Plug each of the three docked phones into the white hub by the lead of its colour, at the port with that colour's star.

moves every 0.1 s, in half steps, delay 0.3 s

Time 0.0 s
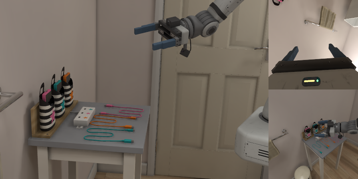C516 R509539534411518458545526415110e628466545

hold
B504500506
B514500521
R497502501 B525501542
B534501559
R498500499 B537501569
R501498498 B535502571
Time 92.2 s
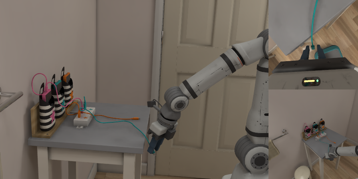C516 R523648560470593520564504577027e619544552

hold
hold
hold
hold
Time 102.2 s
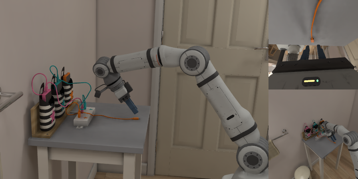C516 R507628611558581506489500599027e558564574

R501526498
R500522500
R500514500
R500508500
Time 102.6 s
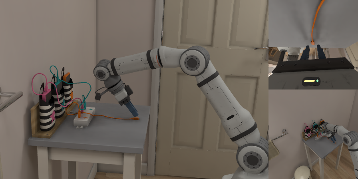C516 R507631611557582506490500599027e558564574

hold
hold
R500500500500500500473
hold
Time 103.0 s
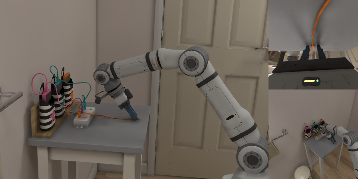C516 R507635611557582506490500599027e557565575

hold
hold
hold
hold
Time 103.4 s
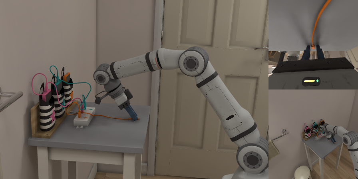C516 R507635611557582506490500599017e557565575

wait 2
R500486500499500504500
R497472501501502510500
R488456507501502517500
R474448514501502524500
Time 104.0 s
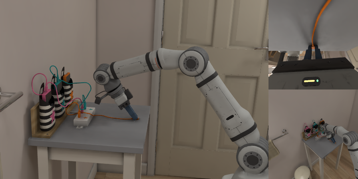C516 R507635611557582506490500599011e557565575

R458444520500504532500
R447444525500504536500
R441446528499504538500
R439446529500504539500
